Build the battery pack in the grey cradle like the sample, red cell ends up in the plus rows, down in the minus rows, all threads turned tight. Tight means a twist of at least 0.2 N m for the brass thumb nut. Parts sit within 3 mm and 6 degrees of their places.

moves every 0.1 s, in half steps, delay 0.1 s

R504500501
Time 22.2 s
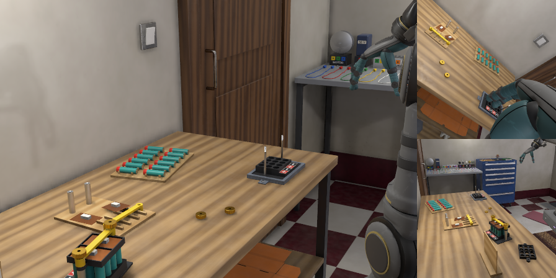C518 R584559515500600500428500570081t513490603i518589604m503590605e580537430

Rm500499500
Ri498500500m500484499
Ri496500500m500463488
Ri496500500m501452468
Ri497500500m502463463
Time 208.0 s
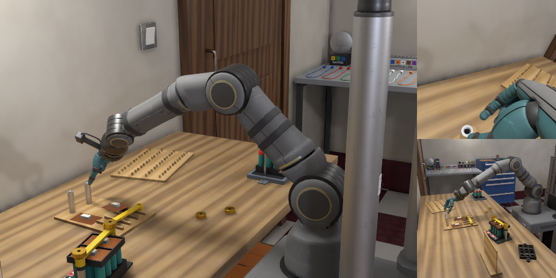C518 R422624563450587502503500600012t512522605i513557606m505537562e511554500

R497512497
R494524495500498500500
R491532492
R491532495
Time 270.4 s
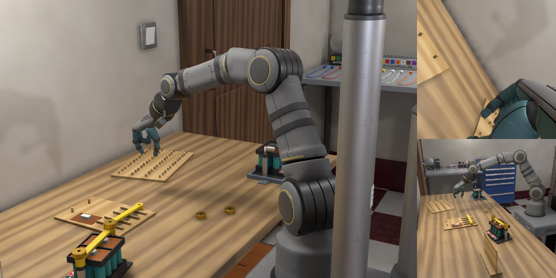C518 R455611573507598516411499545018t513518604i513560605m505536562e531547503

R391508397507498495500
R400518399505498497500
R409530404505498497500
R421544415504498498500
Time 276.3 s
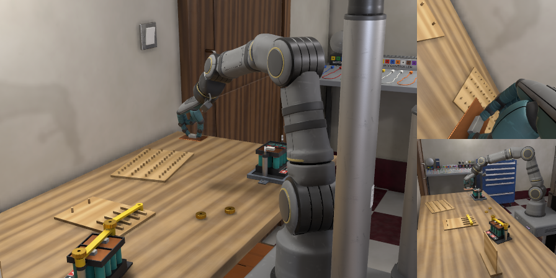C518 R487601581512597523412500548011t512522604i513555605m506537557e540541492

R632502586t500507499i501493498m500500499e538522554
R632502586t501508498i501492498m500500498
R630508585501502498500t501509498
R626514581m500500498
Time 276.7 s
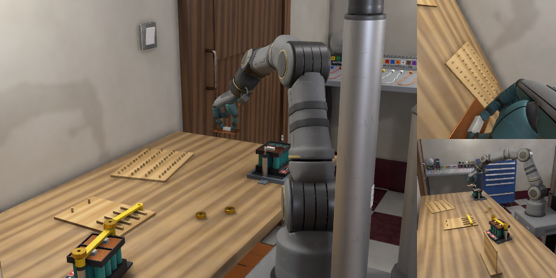C518 R513601598513597522413500550011t512522604i513554605m506537556e546544501

R617526576501502498500m500501498
R605536568500502500500
R592548559
R583554554500502500500
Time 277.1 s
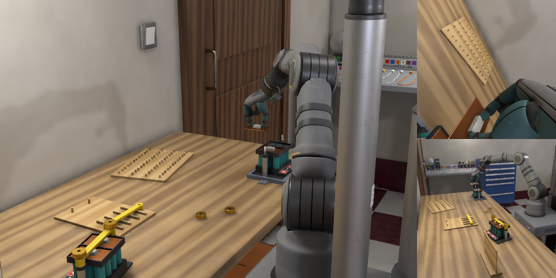C518 R534605612513597522414500551011t512523604i513555605m506538553e552552513

R565558544
R542556528501502498500
R518544513
R505524504t501507498i501493498
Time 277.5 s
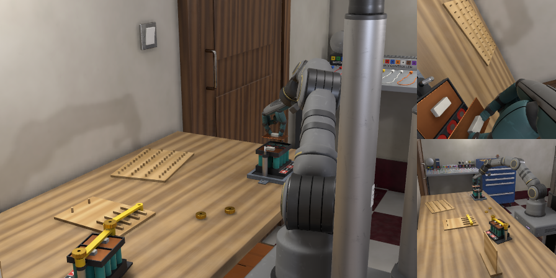C518 R547615620513597522414500551011t512523604i513555605m506538553e557562521

Rt500504499i500495499m500499501
Ri500496499m500499502
R498500499m500499503
hold
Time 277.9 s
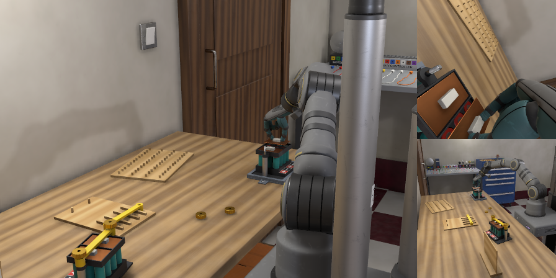C518 R548618620514597522414500552011t512522604i512555605m506537554e558563522

R500500497507500501500
R498498493521498503500
R499502492527498502500
R497508492
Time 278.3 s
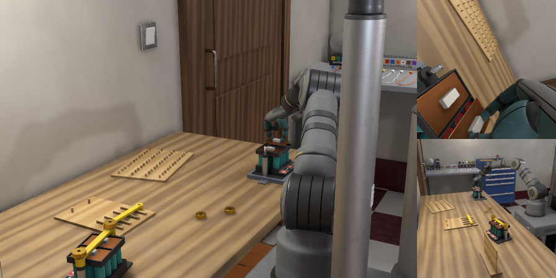C518 R548618620513596526414497551011t512522604i512555605m506537556e559561520

R498512496
hold
R501504496
R501500493499500502500
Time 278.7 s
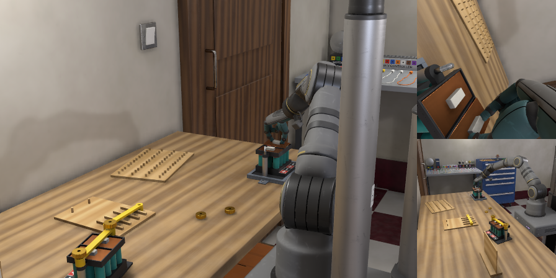C518 R547620619512593534414493550011t512522604i512555605m506537556e561558517

R501500493494500500500
R500502497487500499500
R499504502483500498500
R499504507483500498500
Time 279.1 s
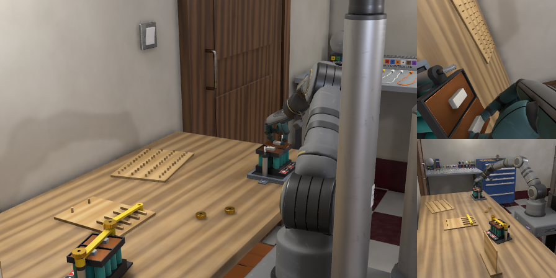C518 R548620618512594533414493550011t512522604i512556605m506537556e560558517

R498504506486500498500
hold
R499500502
hold
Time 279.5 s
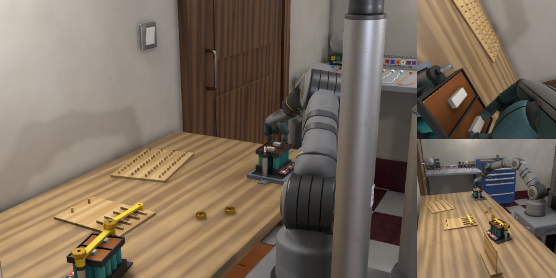C518 R548621619513596524414499551011t512523604i512556605m506537556e559562521

hold
hold
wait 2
R497500497
hold
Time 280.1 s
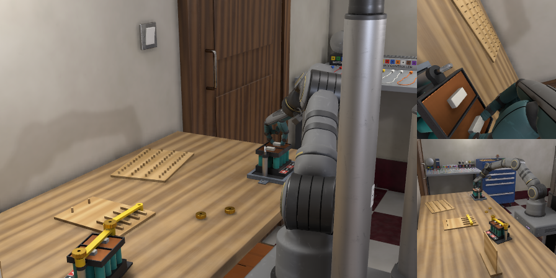C518 R548621619513597523414499551011t512523604i512556605m506537556e559562521

hold
hold
Rt501502500i501496499m500500501
Rt500501500i500499500
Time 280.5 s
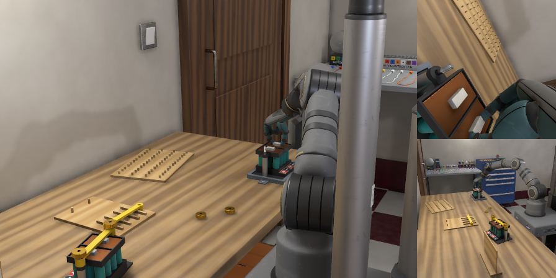C518 R548621619513596523414499551011t512523604i512556605m506537556e559562521

Rt500499500i500501500m500500499
R497496500t500499500i500502500m500500499
R497484497t500498500i500502500
R497470497t500498500i500503500
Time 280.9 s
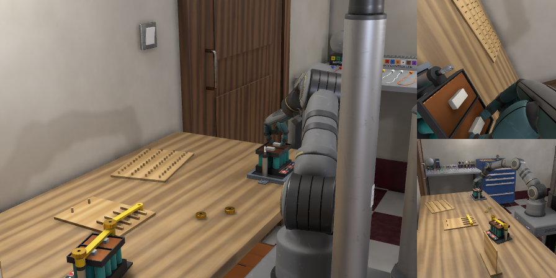C518 R547621619513597523414499551013t511521604i512557605m506537556e559562521

R497462497t501497500i500503500m500500502
R498464499m500500504
R498474499m500500505
hold
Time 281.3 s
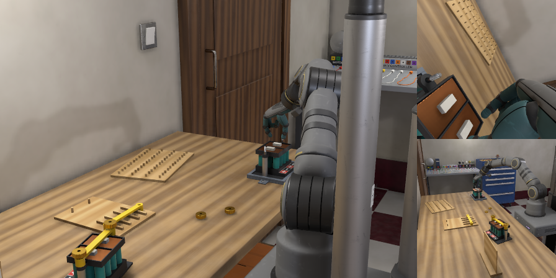C518 R547615619513597523414499551017t512519604i512560605m506537558e558560520

Rm499500503
hold
hold
R484488488t500501500i500499500
R466474473t501505499i501494499m500500499
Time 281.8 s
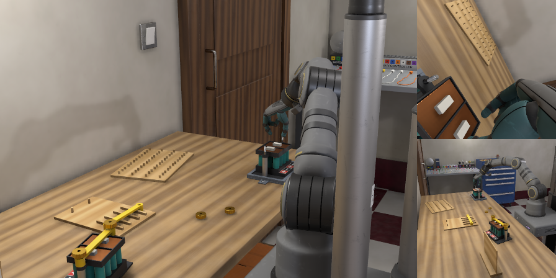C518 R547614618513597523414499551018t512518604i513561605m505536562e558560519

R439452452t500502500i500497500m500500501
R419442434t500502500
R400444420t500505499i500495499m500500499
R388458410t500499500i500499500m500501500
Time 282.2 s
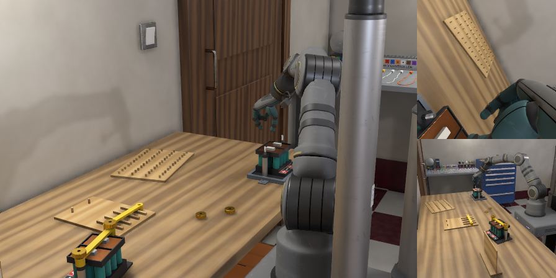C518 R539607612513596523414499551014t513521604i513558605m505536562e554552512

R382474404t500503500i500495499m500500499
R379486402t500499501i500502501m500500501
R379494402t500502500i500498500
R379496402t500499500i500502500
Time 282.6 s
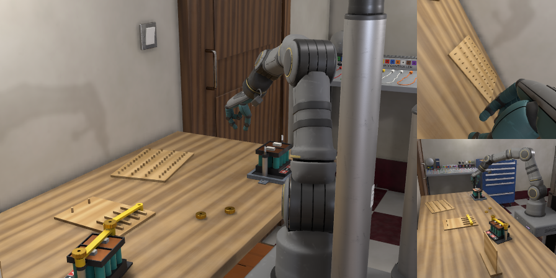C518 R516602593513596523414499551010t513523604i513555605m505536562e547542497

R380498403t500499500
R380500403497498500500
R379500402
R380500403
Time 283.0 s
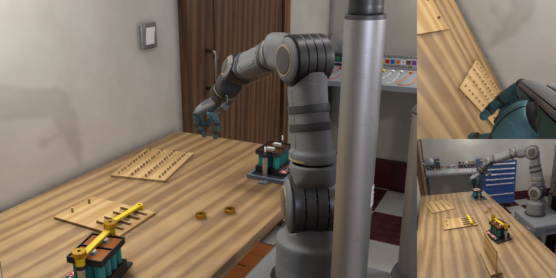C518 R495601576513596523414500551011t513522604i513556605m505537562e542538485

R379500402
R380502403
R380510403
R382518407
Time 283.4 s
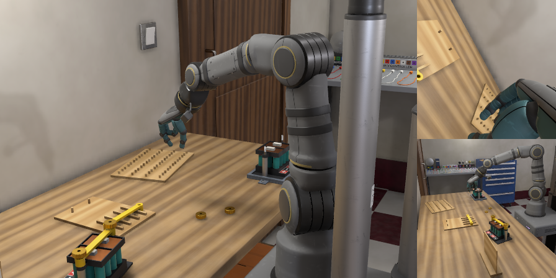C518 R474602558513597523414500550012t512522604i513556605m505537562e540537478

R394538415
R406556425
R424572438
R436582449
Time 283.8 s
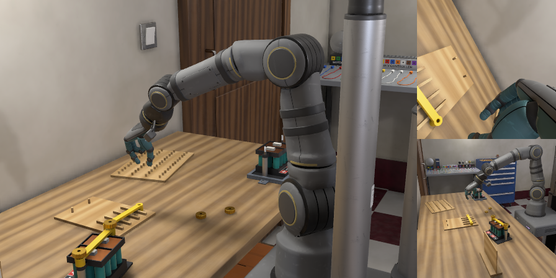C518 R456609544513597523414500550012t513522604i513556605m505537562e536538480

R446586458
R451586462
R464576471
R478562483e469516523
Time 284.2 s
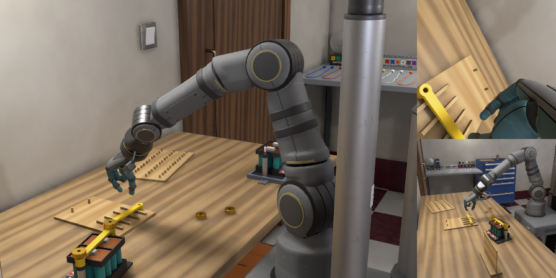C518 R446623536513597522414500550012t513522604i513556605m505537562e529541486

R492538493
hold
hold
hold
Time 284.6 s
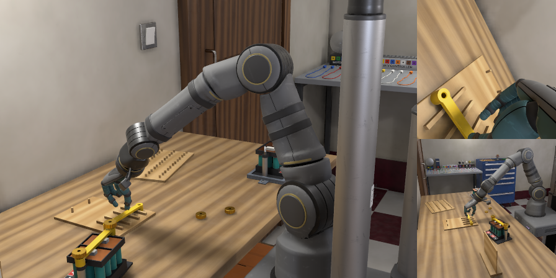C518 R445630534513597522414500550012t513522604i513556605m505537562e525543489

hold
hold
R500500503
R502500504
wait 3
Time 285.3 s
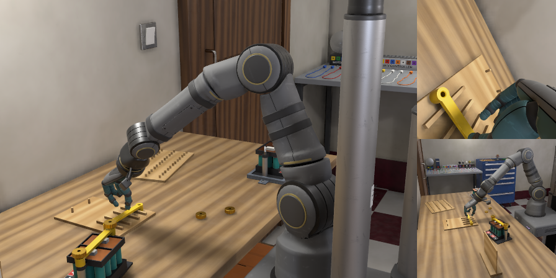C518 R445630535513597522414500550012t513522604i513556605m505537562e525543490

R500514506
R501526508
R502536510
R502532507
R500522503
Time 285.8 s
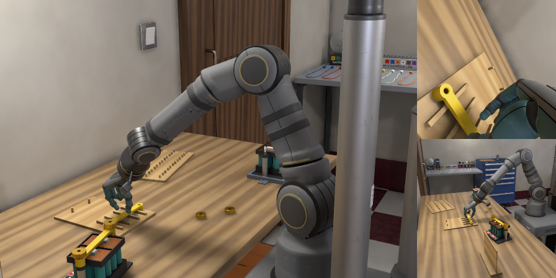C518 R445633535513597522414500550012t513522604i513556605m505537562e523544491

hold
hold
hold
Rt500502500i499499500
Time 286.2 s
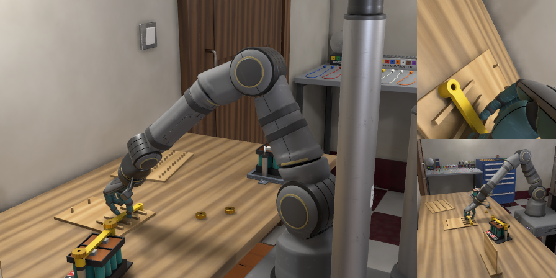C518 R445636536513597522414500550012t513522604i513556605m505537562e522544491

Rt500505500i500497500
hold
Rt500504500i500496500
Rt500504500i500496500
Rt500504500
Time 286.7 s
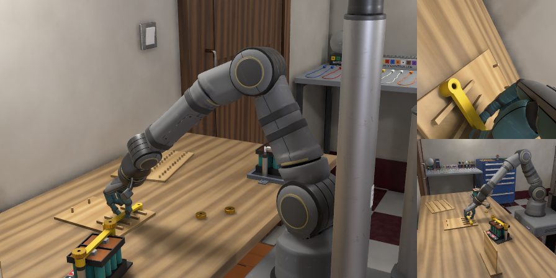C518 R445636536513597522414500550005t513527604i513553605m505536562e522544491

Rt500502500
Rt500503499i500497499
Rt501506498i501493498m500500498
Rt501508497i502491497m500500497
R502496501t501509497i502491497
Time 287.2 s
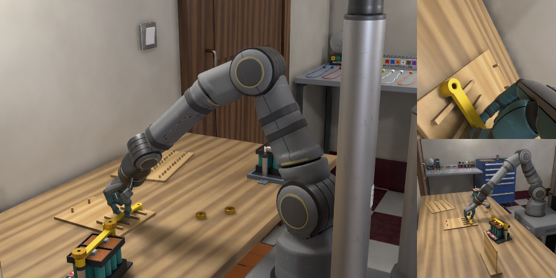C518 R445636536513597522414500550003t513528604i513552605m505536562e522544491

R500482503m500500497
R500464503
R506446505500502500500m500500497
R514432512
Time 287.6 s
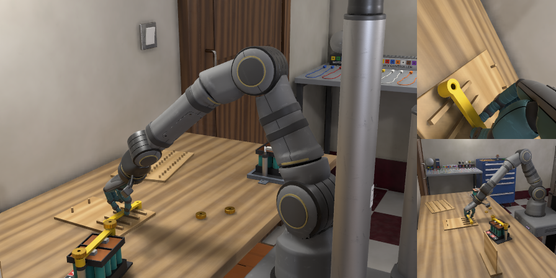C518 R445634536513597522414500550002t513529604i514551605m505537558e523544491

R528410522
R542390534m500500498
R555374543
R563372550
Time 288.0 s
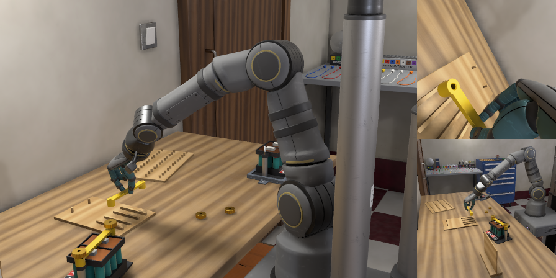C518 R449620539513597522414500551002t513529604i514551605m505537556e531540487

R576388562m500500498
R591410575
R608440586
R615464593m500501499
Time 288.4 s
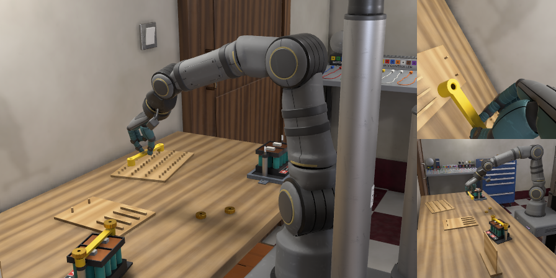C518 R460601548513597522414500551002t513529604i514551605m505537554e538537478

R620484597
R621494598
R624500598
R624500598
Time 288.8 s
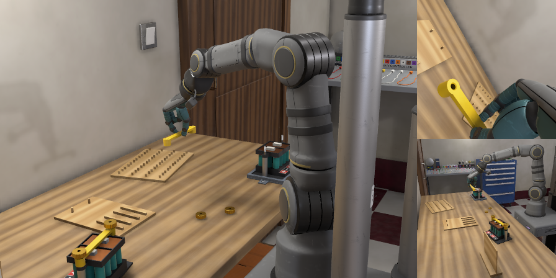C518 R482595566513597522414500551003t513529604i514551605m505538553e541537479

R623500600
R621500598
R621502598
R623504597e533526574
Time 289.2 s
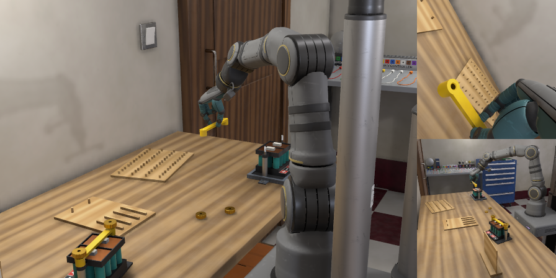C518 R504595583513597522414500551003t513529604i514551605m505538553e543539487

R620510597
R620518594
R608532586
R596544576501502498500t502508498i500492498
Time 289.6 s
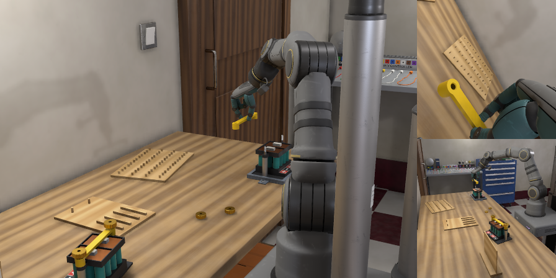C518 R525596600513597522414500551003t513529604i514551605m505538553e549544501

R582554567
R569556558
R549558541
R528552522
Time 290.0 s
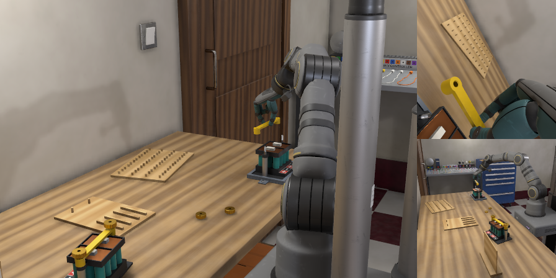C518 R541605612513597522414500551003t514529604i513551605m505538553e555553513

R509536508
hold
hold
hold
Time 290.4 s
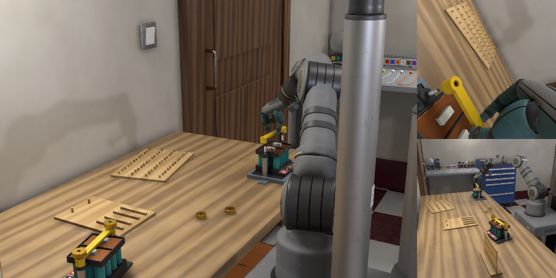C518 R545612615513597522414500551003t514529604i513551605m505538553e557557517

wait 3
R498500499
hold
hold
R498498499
Rt500508498i502491497
hold
R497500500500498500500
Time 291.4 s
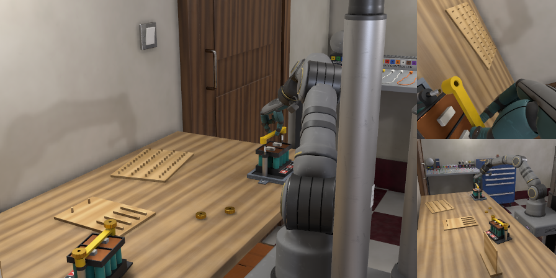C518 R544612615513597522414500551003t514529604i513551605m505538553e557556516

R500502497502490501500
R501502496502482504500
R504502495502484504500
hold
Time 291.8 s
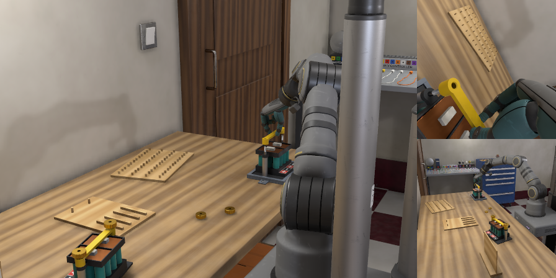C518 R545612615512597523412499547003t513529605i514551605m505538553e558557517

hold
hold
R497502500501510498500
R494504500501518498500
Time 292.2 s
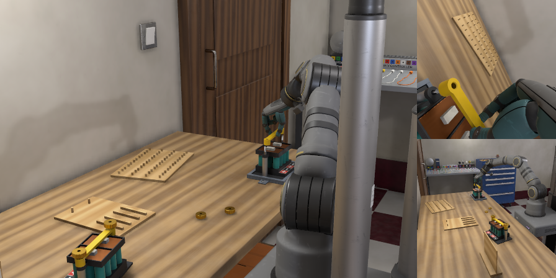C518 R545612614510597524410498544003t513529605i514551605m505538553e559558517

R494504500501516498500
R497506500
R500506500
R500508500
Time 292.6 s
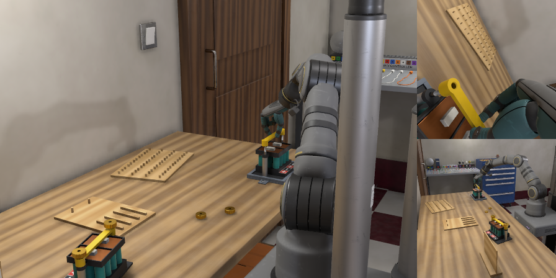C518 R544613615512596524414498551003t513529605i514551605m505538553e557556515

R498508499
hold
R498504499
hold
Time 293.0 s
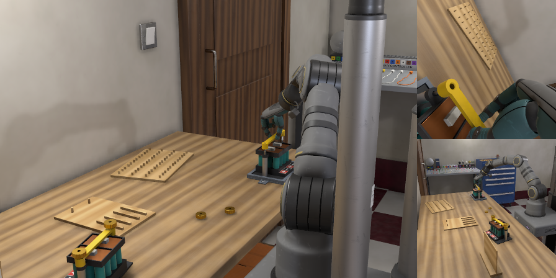C518 R544615614512596524414498551003t513529605i514551605m505538553e557556515

R499500502
hold
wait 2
R497500500
hold
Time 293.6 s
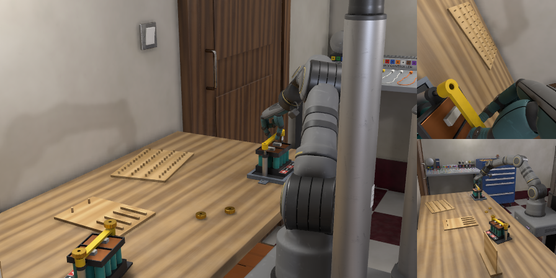C518 R544615615512596524414498551003t513529605i514551605m505538553e557556516

R497500497
hold
R500500497
R503500500
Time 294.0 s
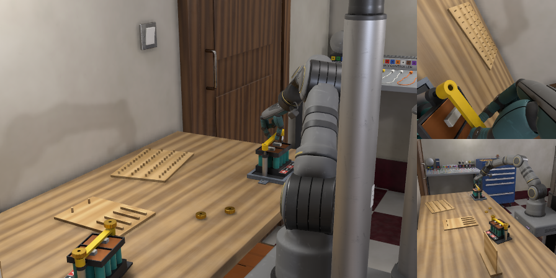C518 R544615614512596524414498551003t513529605i514551605m505538553e557556515

hold
R502500504
R499500504
R496502505
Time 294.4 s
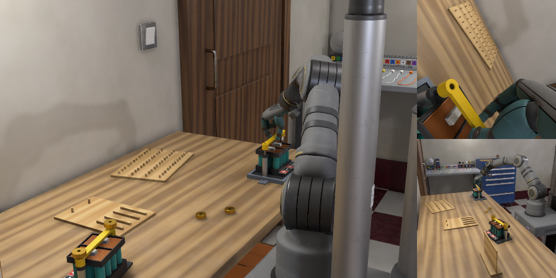C518 R545615614512596524414498551003t513529605i514551605m505538553e558556516

R494502500
R496500499
R497500497
hold
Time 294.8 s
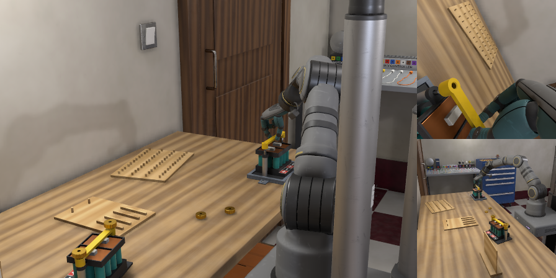C518 R544615615512596524414498551003t513528605i514550605m505538553e557556516

hold
hold
R500502500
R500506500
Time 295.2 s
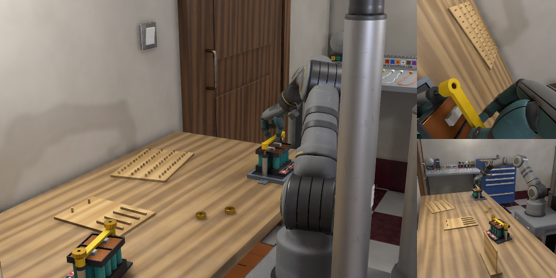C518 R544616615512596524414498551003t513528605i514550605m505538553e557556516

R500512500
R498514499
R498516499
R497516500
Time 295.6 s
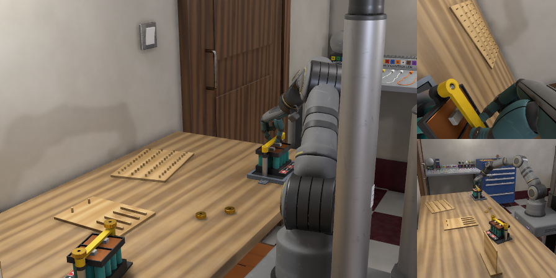C518 R544617615512596524414498551003t513528605i514550605m505538553e558556516

R499514502
R499510502
Rt501509497
hold
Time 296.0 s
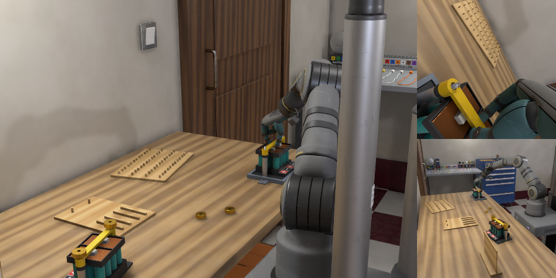C518 R545620615512596524414498551003t513528605i514550605m505538553e558557516

hold
Rt501507498i500494498
R498500499502502501500t500502499i500498499
Rt500499500i500501500
R498496499500500500500t500499500
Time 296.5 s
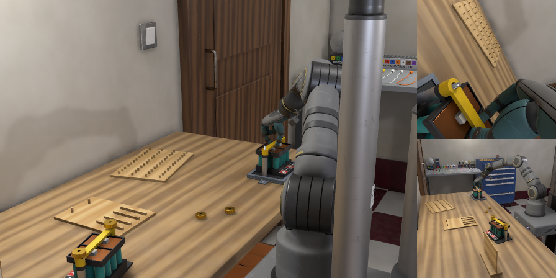C518 R545620615512596524414498551003t513528604i513551605m505538553e558557516

R495482496t500498500i500502500
R492470488497496500500t500498500i500502500
R477472459492490503500t500493500i500506500m500500501
R460488428486482507500t500490500i500510500m500499505
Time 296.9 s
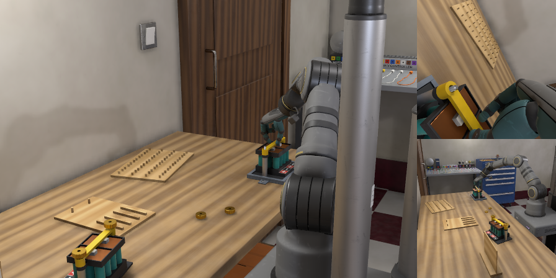C518 R544618614512596524414498551007t513526604i514553605m505538553e558556515

R444504397478472510500i499508500m500500505
R434510378472468510500m500500505
R430512370470464511500m500500505
R429512366468464509500
